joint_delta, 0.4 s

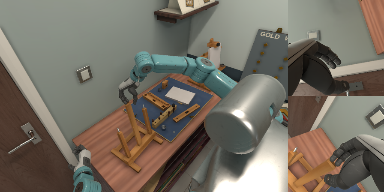R joints 114 10 -79 73 82 -87 47, 554 7 1166, -15 -1 -99, 94 30 -15, 31, tips 15 25 124, 24 71 126, 7 70 126. L joints 40 70 -40 118 18 -30 -2, 588 333 1032, 81 33 -48, -49 84 -25, 41, tips 15 -19 125, 23 -75 126, 6 -75 126. Torso joints 297. Base. Camera 67 376 1696, 56 -53 -64, -72 -69 -6

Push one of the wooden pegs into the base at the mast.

R515561513516530515409500t500500500i500499500m500500500 L502500499500501499499501t500501500i500499500m500500500
